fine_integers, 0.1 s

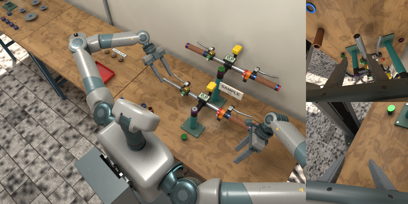R 412 -253 171, -47 19 -86, 83 44 -36, 71. L 492 301 227, -1 -64 -77, 100 -6 4, 55. Base. Camera -108 -372 1279, 34 47 -82, 73 -68 -9
41206,-25290,17073,-14347,-21895,1431,7124,49177,30127,22664,18789,17429,-6493,5543,0,0,0

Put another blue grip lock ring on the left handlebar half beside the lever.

41196,-25273,17083,-14343,-21894,1429,7124,44023,34023,20130,21157,16080,-6410,5543,0,0,0
